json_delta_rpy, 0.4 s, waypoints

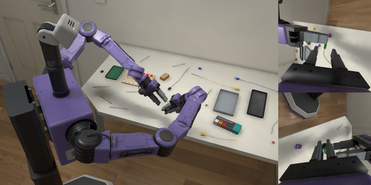R 539 -43 100, -46 54 -71, -46 54 71, 15. L 542 6 123, 45 -54 -70, -45 54 -71, 44. Base. Camera -45 -885 1078, 35 68 -65, 89 -45 0

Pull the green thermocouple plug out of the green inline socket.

{"right": {"grip": 0.00}, "left": {"position": {"x": 17.2, "y": -19.8, "z": -27.6}, "rotation": {"roll": 0.2, "pitch": 0.5, "yaw": 0.0}}}
